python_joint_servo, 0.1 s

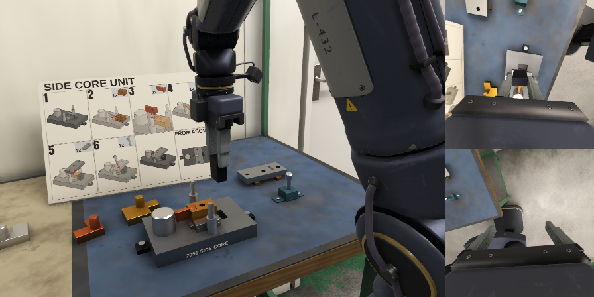R joints -4 7 17 85 -21 96 20, 393 -208 310, 0 0 -100, 0 -100 0, 110. L joints 12 10 2 102 -22 66 -76, 404 330 145, 0 0 -100, -97 -25 0, 32. Torso joints 487. Base. Camera -128 448 363, 91 -22 -35, -24 -97 -3
right.servo_j([-0.062, 0.118, 0.296, 1.482, -0.362, 1.669, 0.347])
right.gripper.move(0.110)
left.servo_j([0.207, 0.176, 0.043, 1.785, -0.386, 1.149, -1.327])
left.gripper.move(0.032)
torso.move(0.487)
base.move(0.000, 0.000, 0.000)

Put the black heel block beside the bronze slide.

right.servo_j([-0.062, 0.120, 0.296, 1.481, -0.363, 1.668, 0.347])
left.servo_j([0.242, 0.190, 0.027, 1.873, -0.403, 1.038, -1.392])
left.gripper.move(0.000)
